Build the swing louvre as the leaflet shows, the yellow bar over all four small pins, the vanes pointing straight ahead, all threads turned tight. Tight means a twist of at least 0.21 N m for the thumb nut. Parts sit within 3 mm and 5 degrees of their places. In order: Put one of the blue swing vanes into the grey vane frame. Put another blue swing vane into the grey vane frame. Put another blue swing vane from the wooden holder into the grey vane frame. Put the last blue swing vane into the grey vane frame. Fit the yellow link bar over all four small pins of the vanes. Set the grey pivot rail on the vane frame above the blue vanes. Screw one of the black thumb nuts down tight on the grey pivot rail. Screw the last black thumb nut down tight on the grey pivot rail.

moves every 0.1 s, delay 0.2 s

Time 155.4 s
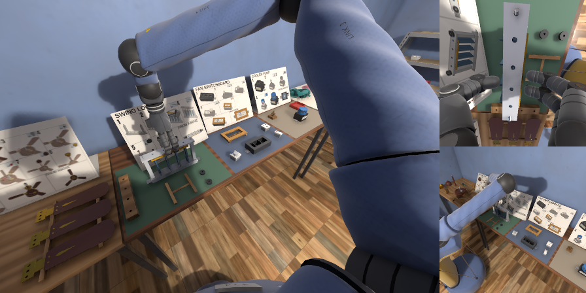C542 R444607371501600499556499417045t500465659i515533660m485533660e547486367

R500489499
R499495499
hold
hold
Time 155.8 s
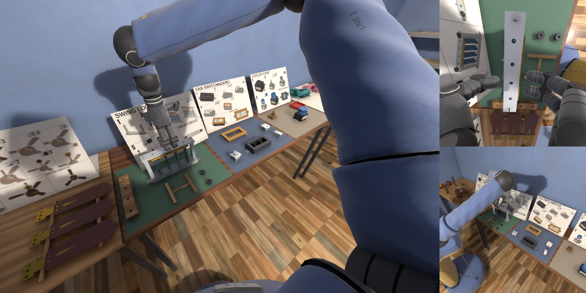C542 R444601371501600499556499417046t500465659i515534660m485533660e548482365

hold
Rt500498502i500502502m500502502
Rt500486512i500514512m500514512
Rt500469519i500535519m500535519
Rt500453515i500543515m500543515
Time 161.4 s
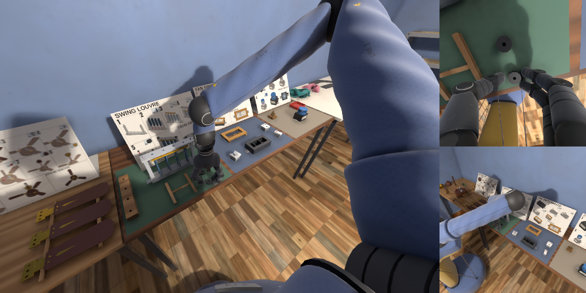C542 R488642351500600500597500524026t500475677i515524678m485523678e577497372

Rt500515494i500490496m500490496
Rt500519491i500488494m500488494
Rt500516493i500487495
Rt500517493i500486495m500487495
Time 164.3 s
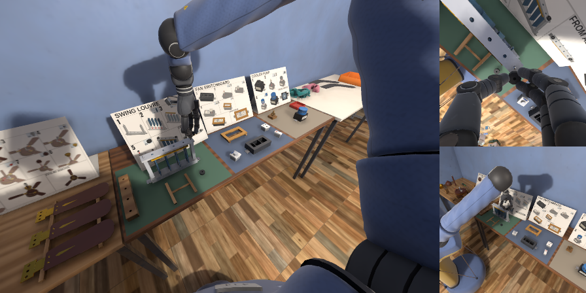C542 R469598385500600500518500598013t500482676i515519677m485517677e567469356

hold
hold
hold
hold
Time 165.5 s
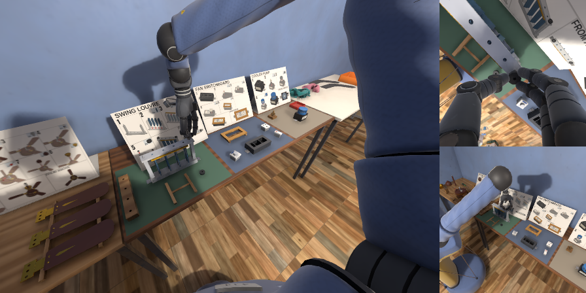C542 R466600386500600500517500599013t500482676i515519677m485517677e565470356

R499504499
hold
Ri500485494
hold
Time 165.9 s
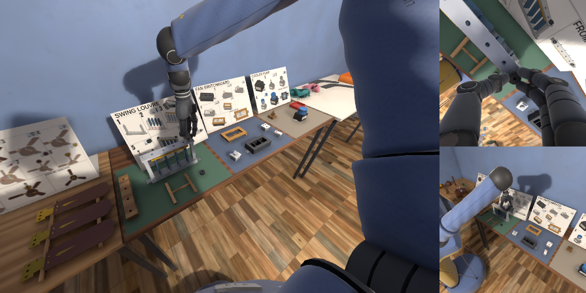C542 R466602386500600500517500599013t500482676i515519677m485517677e563471357

hold
R500500499
R500502499
R499503499
R499502498
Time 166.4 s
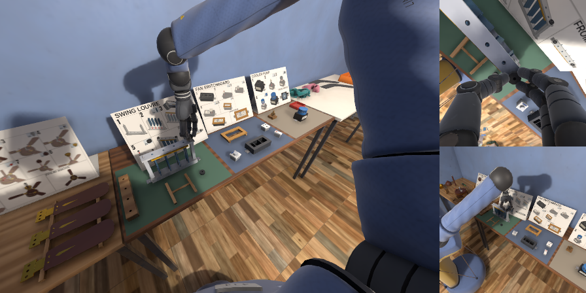C542 R466602386500600500517500599013t500482676i515518677m485517677e564471358

hold
hold
R499499499500509500500t500514495i500488496m500490497
R499499499500521500500t500512495i500490496m500491497
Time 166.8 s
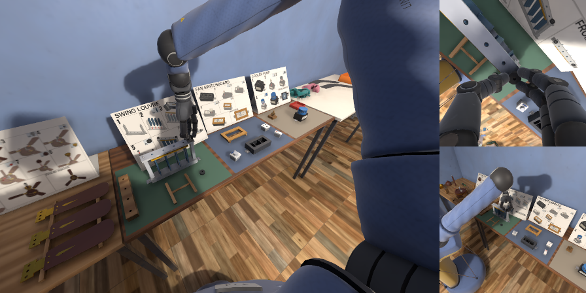C542 R466603386500600500517500599013t500482676i515518677m485517677e563472358

R499499499500535500500t500510496i500491497m500492498
R499499500500545500500t500509497i500492497m500493498e506514509
R498499500500549500500t500508497m500494498
R498499500500550500500i500493498m500495498
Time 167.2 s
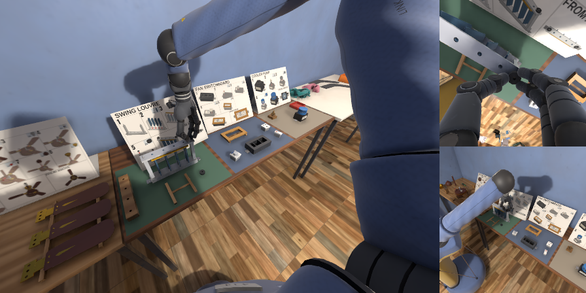C542 R466603386500600500552500586014t500481676i515518677m485517677e565474360

R499499501500550500500e505515510
R499499501500550500500t500508497i500494498
R499499501500550500500
R500499501500550500500
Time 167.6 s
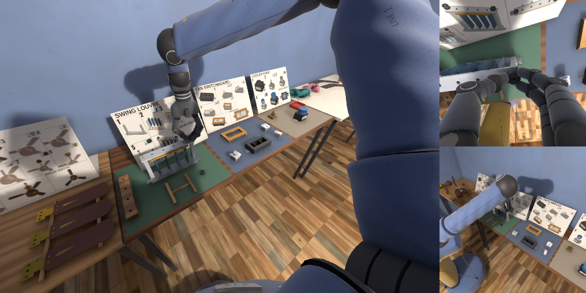C542 R465603387500600500596500529015t500480676i515518677m485517677e567481364

R500499501501550499500e502513507
R500499501500550499500
R501499501500551499500e502512506
R501499501500550500500
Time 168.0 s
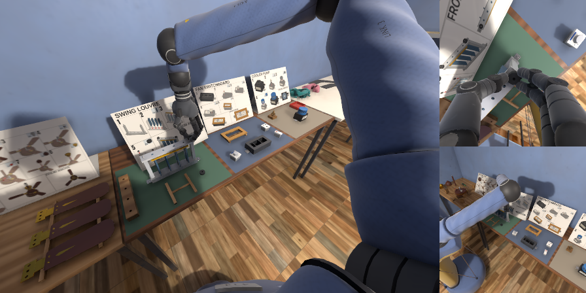C542 R465603387500600500590500457015t500480676i515518677m485517677e569486367

R502499501501551499500
R502499501500551499500e503512506
R502499500500550499500
R502499499500550500500t500507497
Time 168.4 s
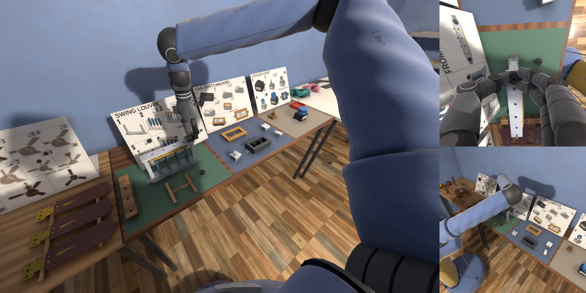C542 R466603388500600500538500407015t500481676i515518677m485518677e570492370

R503499499500550500500
R503498499500550499500e503511505
R502499498500550499500
R501499497500548499500e499495498
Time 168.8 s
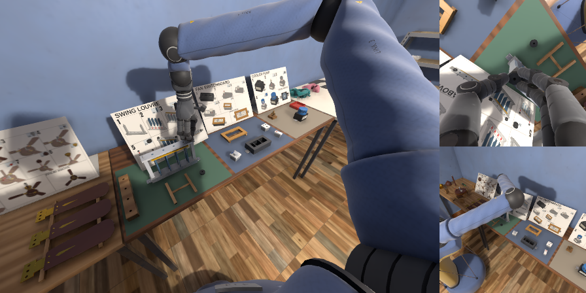C542 R467603388499600499466499406015t500481676i515519677m485519677e573497372

R502498497500545499500e499490495
R501498497500545499500
R501499497500547500500e503510504
R501499497500547500500e502504502
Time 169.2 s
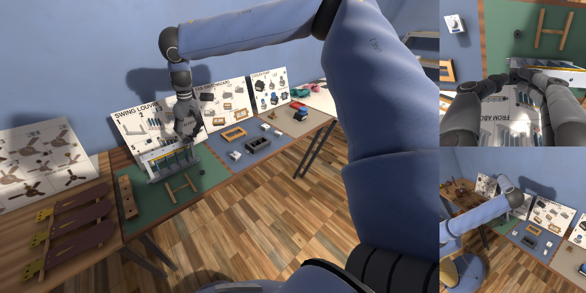C542 R467603387500600500414500449015t500482676i515519677m485519677e573496371

R500498497500546499500e498492497
R500498497500544499500e498495498
R499498497500546500500
R499499497500547500500e502510504
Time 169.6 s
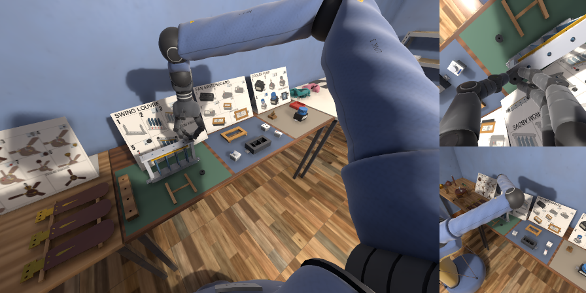C542 R467603386500600500401500515015t500482675i515519677m485519677e573496371

R499499498500547500500
R498498498500546499500e499506503
R499498498500535499500e498499500
R499498498500516500500
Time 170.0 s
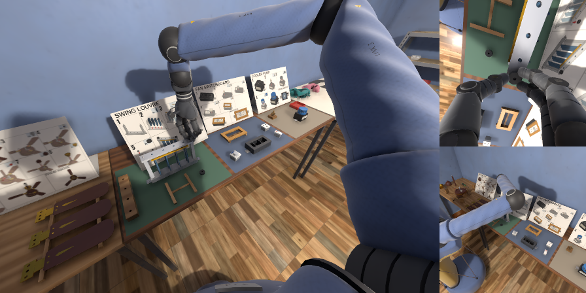C542 R467603386499600500432500574015t500482676i515519677m485519677e573499372

R500498498500504500500
hold
Rt500506498
R500498499500499500500t500503499i500497499m500497499e499495498
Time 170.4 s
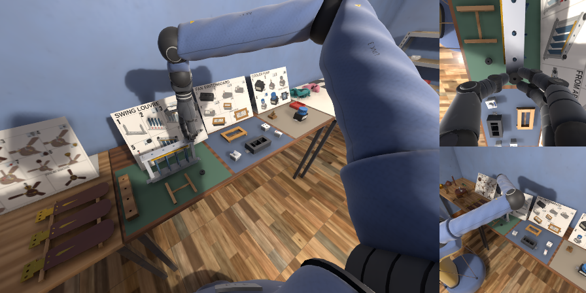C542 R467603386500600500451500587015t500481676i515519677m485519677e573498372

R500497499500498500500t500499500i500501500m500501500e498491496
R499496499500495500500t500498500i500502500m500502500e498492497
R499496500500491500500t500497500i500503500m500503500e499496498
R499497500500483500500t500497500i500503500m500503500e499496498
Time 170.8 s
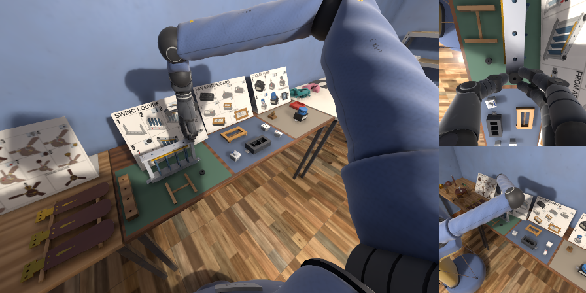C542 R467603386500600500449500586017t500480676i515520678m485520678e573496371

R500498500500474500500m500502500
R499498499501464500500t500498500i500501500
R499499499501456500500t500498500m500501500e498491496
R500499499500451500500t500498500i500501500
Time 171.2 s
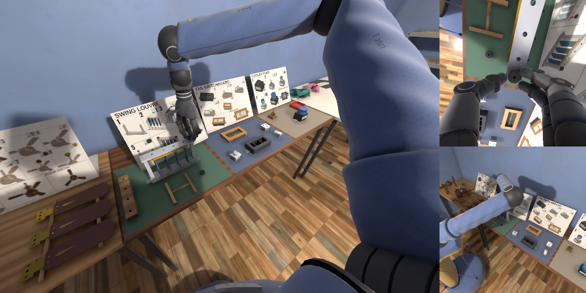C542 R467602386500600500426500568023t500477676i515524678m485523678e572494370

R500498500500450500500m500501500e498489495
R500499500500449500500t500499500m500501500
R499499500500449500500e496489494
R499499500500450500500
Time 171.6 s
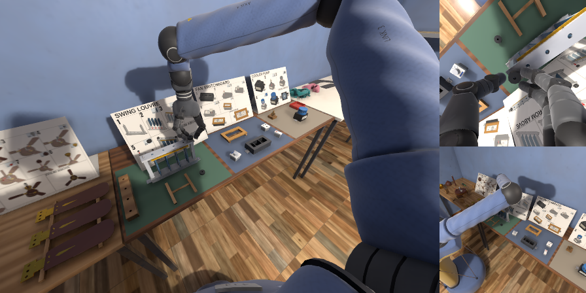C542 R467603387500600500400500503026t500475676i515524678m485524678e571489368

R499498500500450500500e496489494
R499499499500450500500
R499498499500450500500e495488494
R499498499500450500500
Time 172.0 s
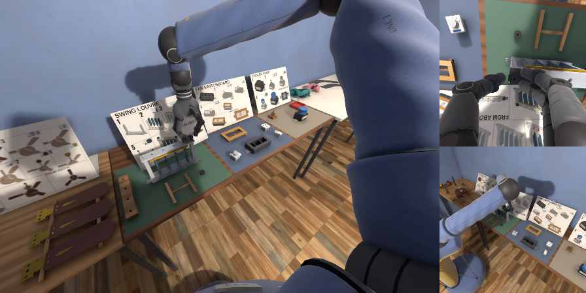C542 R467603387500600500425500434027t500475676i515524678m485524678e569484365

R498498499500449501500e494487492
R498499500500449501500
R499499499501450500500
R498499498501450500500e492487492
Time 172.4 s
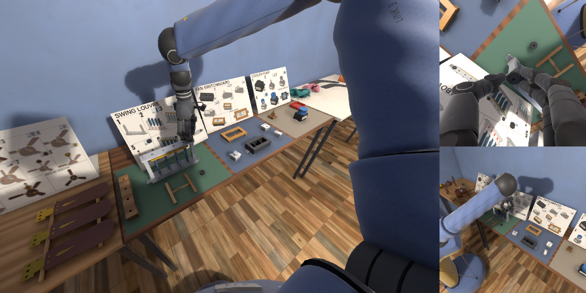C542 R467602387500600499489499401027t500475676i515524678m485524678e567478362

R498499498500450500500
R498498498500450500500e492487491
R499498499500450501500
R499499498500449500500e492487490
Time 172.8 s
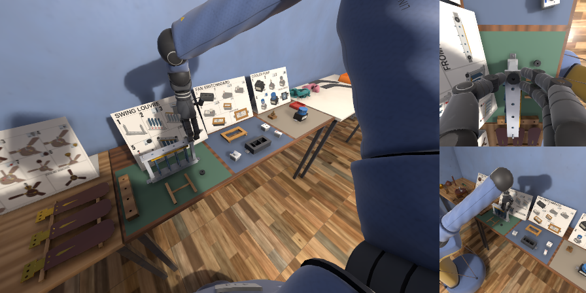C542 R466603387500600500559500419027t500475676i515524678m485524678e563472358

R499499498500450500500
R499498498500450500500e491487490
R499498498500449501500
R499499498500450501500e490487490
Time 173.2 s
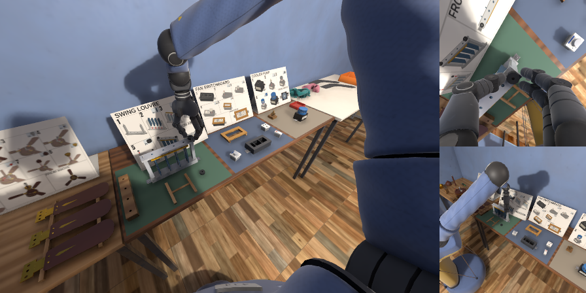C542 R466603387500600500598500480027t500475676i515524678m485524678e560466354

R500500498500449500500
R499499498500448500500
R499500497500448500500e489489488
R500499498500448501500
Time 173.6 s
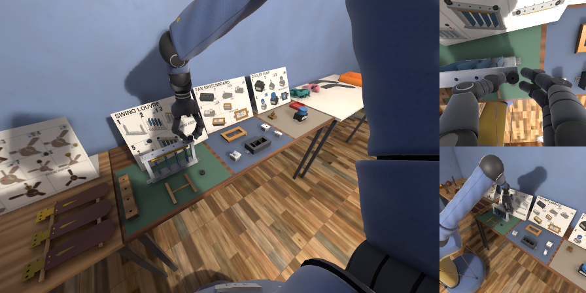C542 R466603387500600500585500552027t500475676i515524678m485524678e555460348

R501501498500459501500
R500502499500480500500e498502502
hold
R499501499500500500500
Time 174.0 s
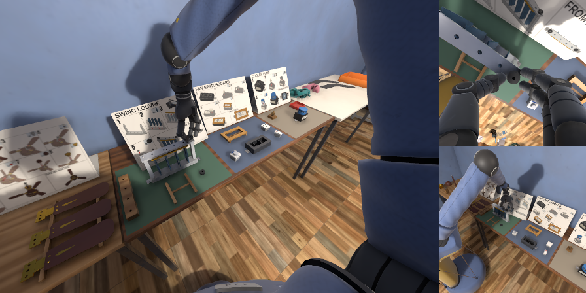C542 R466603387500600500536500593027t500475676i515524678m485524678e551455344

Rt500499501
hold
hold
R499498499e504506507
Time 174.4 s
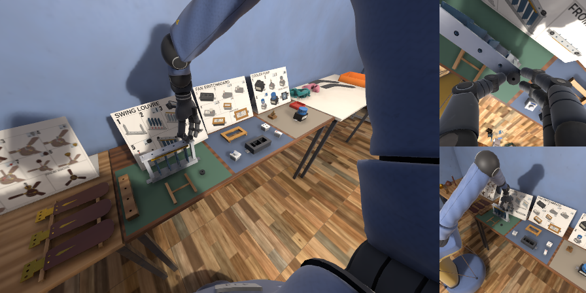C542 R466604386500600500535500594027t500475676i515524678m485524678e552456344

R499496499e507508508
Re505506506
hold
hold
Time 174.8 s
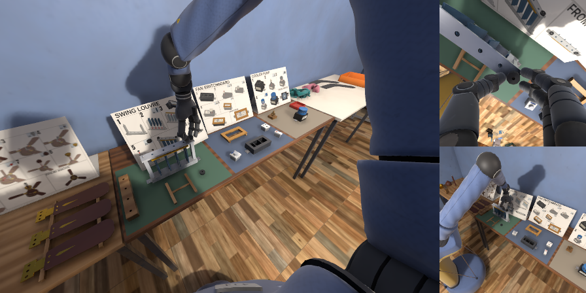C542 R466603387500600500535500594027t500474677i515524678m485524678e553457346

hold
R499499498500501500500t500505499i500497500m500497500e502506506
R499499499500503500500t500511499i500489500m500489500e506509509
R500499499500504500500t500504499i500499500m500499500e507511511
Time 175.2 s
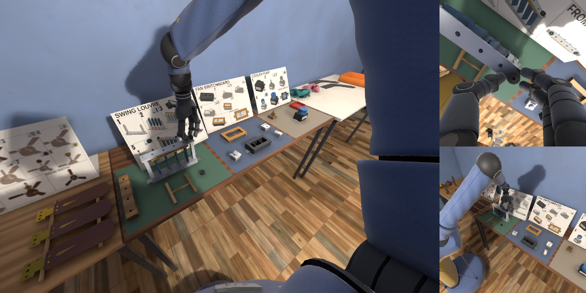C542 R466603386500600500536500593027t500474677i515524678m485524678e554457346

R499499499500507500500t500499500i500499500m500499500e509513512
R499499499500515500500t500502499i500498499m500499499e514522519
R499499499500525499500t500507498i500494499m500494499e514525520
R499499500500537499500t500511497i500492498m500492498
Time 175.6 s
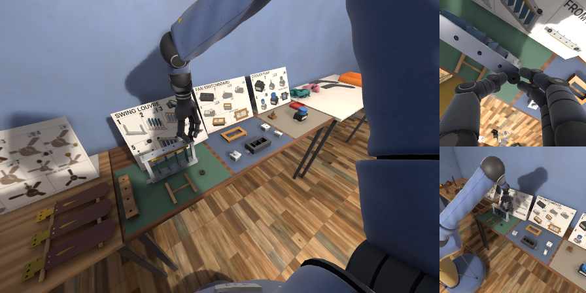C542 R466603386499600500544500590020t500478677i515521678m485520678e557461350

R498498500500547499500
R499498500501551500500t500511496i500493498m500494498
R499499500501551500500e507515511
R500499501500552500500
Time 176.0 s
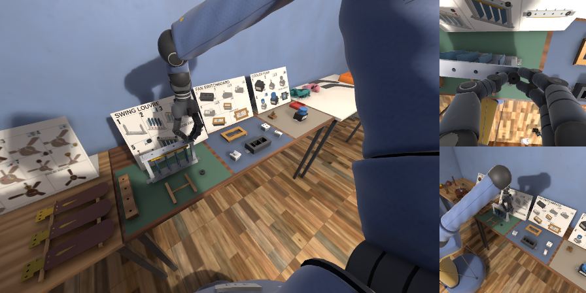C542 R466603387500600500586500551017t500479677i515519678m485518678e562469356

R500498501500552499500
R500499501500551499500e505515510
R500499500500550499500
R501498500500550500500
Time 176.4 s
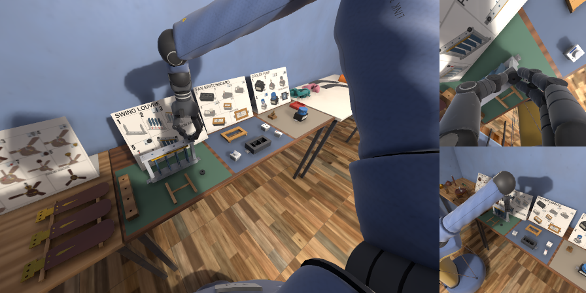C542 R466603387500600500598500478016t500479676i515518678m485518678e565476361

R501498500500549500500e505514508
R501498500500549499500e502506504
R501498499500548499500e500504503
R501498499501547499500
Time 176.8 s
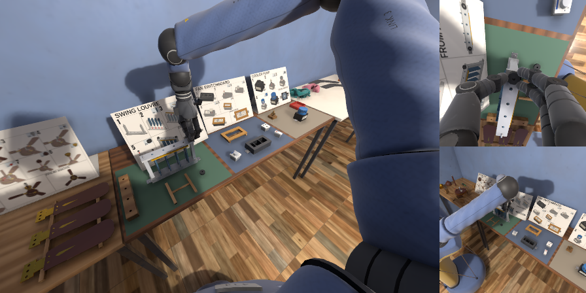C542 R466603387499600500559500419016t500479676i515518678m485518678e568482364

R502498499500547499500
R502498499500548500500e505514507
R501498498500549500500
R501498498500549499500e503512506
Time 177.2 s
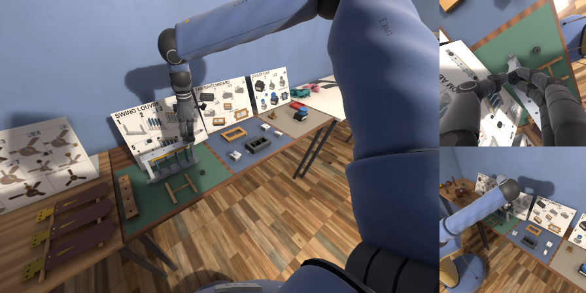C542 R466604387500600500492500400016t500480676i515518678m485518678e569485366

R501498498500549499500
R501498497500550499500e503512506
R501498497500549500500
R500498497500549500500e503513506
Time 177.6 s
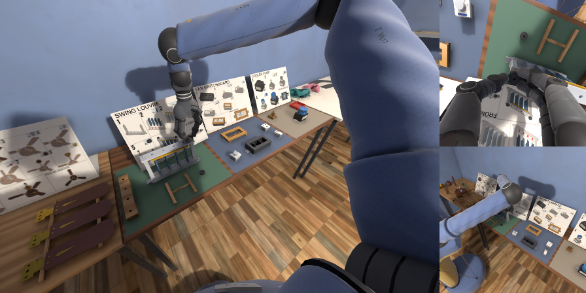C542 R467603387500600500428500430016t500480676i515519678m485519678e571490369

R500498497500549499500
R499498497500550499500e500511505
R499498497500550500500t500508497i500492497m500491497
R499498498500548500500e501511505
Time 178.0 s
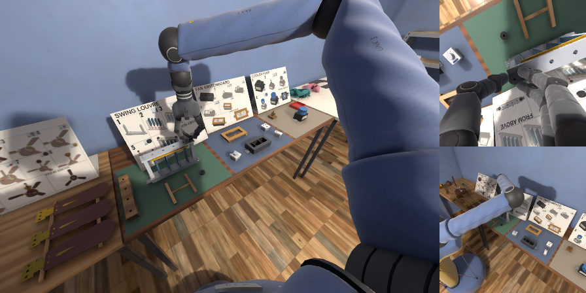C542 R467603387500600500400500495016t500481676i515519678m485519678e572495371

R499498498500546499500e498501501
R499498498500546499500e497492497
R498498498500548500500e499497498
R499498499500541500500
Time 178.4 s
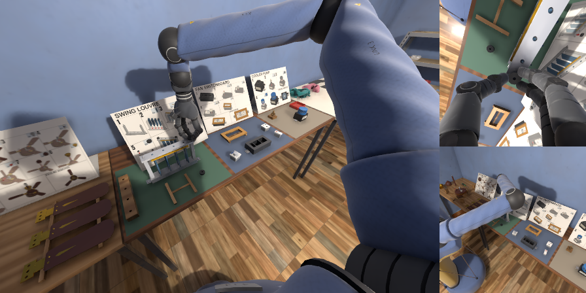C542 R467604386500600500421500561015t500481676i515519678m485518678e573498372

R499498499500524500500
hold
hold
R500497499500498500500t500508497i500494498m500494498e499494498
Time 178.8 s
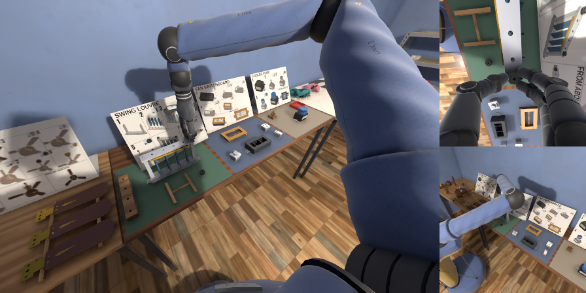C542 R467603386500600500457500590015t500480676i515519678m485518678e572498372

R500496499500497500500t500503499i500498499m500498499e498490496
R500496499500494500500t500499500i500501500m500501500e499491496
R500496499501489500500t500498500i500502500m500502500
R500496499501479500500t500497500i500502500m500503500
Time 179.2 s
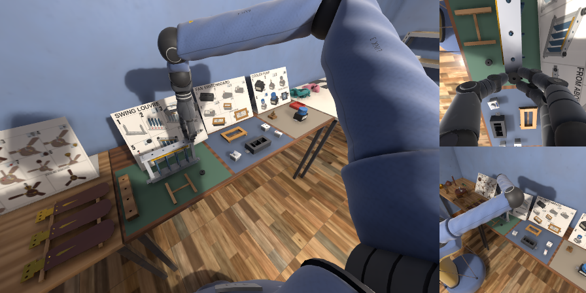C542 R467603386500600499455500589016t500480676i515519678m485518678e572496371

R500497499500470500500t500496500i500503500m500504500
R499499499500461500500e498493497
R499500500500455500500m500503500
R499499499500452500500e497490495
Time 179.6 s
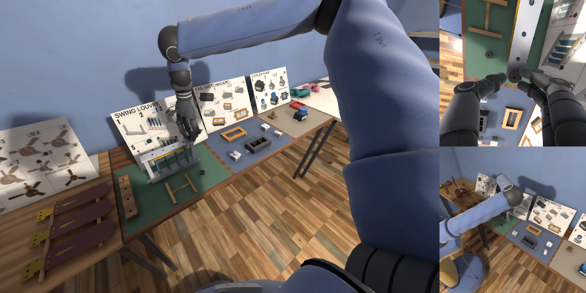C542 R467602386500600500427500568023t500476676i515523678m485522678e572493370

R500498500500452500500t500499500i500501500
R500498500500451500500e497489494
R500499500500451500500
R499498499500449500500e496488494
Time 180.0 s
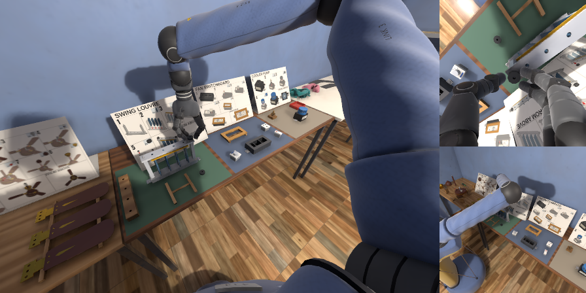C542 R467602387500600500400500506027t500474677i515524678m485524678e571488368

R499499499500450500500
R499499500500450500500e495488494
R499499500500449500500
R498498499500449501500e495488492
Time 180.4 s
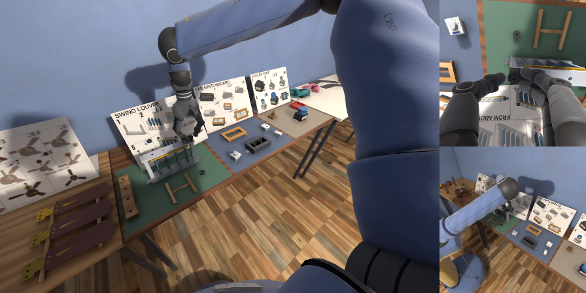C542 R467603387500600499423500437027t500474677i515524678m485524678e569483365

R498499499500449501500
R499498499501450500500
R498498499501450500500e492487492
R498499499500449500500
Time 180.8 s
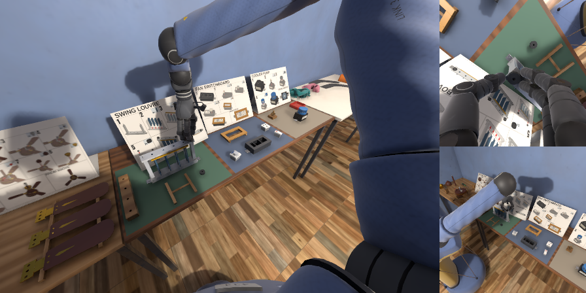C542 R467603387500600499486499401027t500474677i515524678m485524678e566477361

R498499498500449500500e492486491
R499499498500449501500
R499498498500450501500e492487491
R499498498500450500500
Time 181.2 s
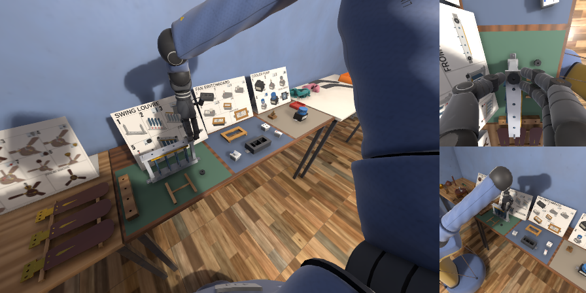C542 R466603387500600500557500418027t500474677i515524678m485524678e563471357

R498498498500449500500
R499499498500449500500e490488490
R499499498500449501500
R500499497500450501500e490487488
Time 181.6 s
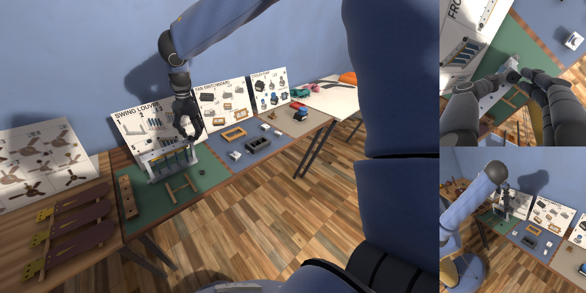C542 R466603387500600500598500479027t500474677i515524678m485524678e559465353

R500499498500450500500
R499499498500449500500
R499499498500448501500
R500500498500447501500e488488488
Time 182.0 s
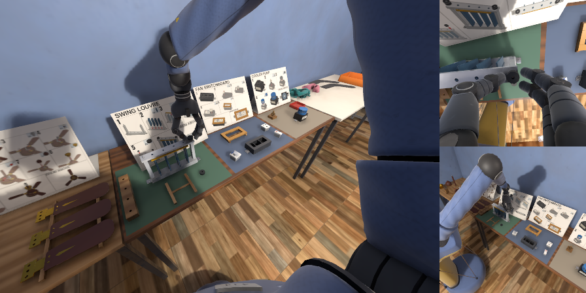C542 R466603387500600500586500550027t500474677i515524678m485524678e554458347

R501500498500447500500
R500499498500457500500
R499499498500477500500
R500499499
